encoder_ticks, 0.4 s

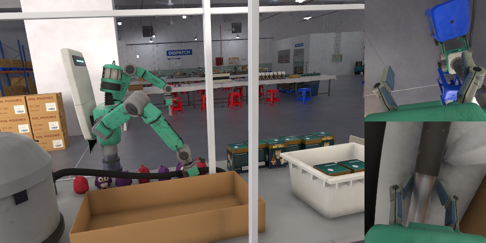R joints 135 43 -7 99 -34 -15 -19, 510 -544 14, 33 6 -94, 18 -98 0, 50. L joints 158 2 -2 104 -1 -54 -2, 480 316 255, 0 0 -100, 0 -100 0, 116. Torso joints 220. Base. Camera 247 -1736 646, 16 96 -22, 98 -18 -6
3584,2540,1971,3169,1663,1882,1830,50,3841,2075,2021,3227,2031,1436,2022,116,220,0,0,2048

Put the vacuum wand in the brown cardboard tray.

3574,2538,1974,3166,1663,1889,1830,40,3838,2073,2022,3223,2032,1434,2024,116,220,0,0,2048
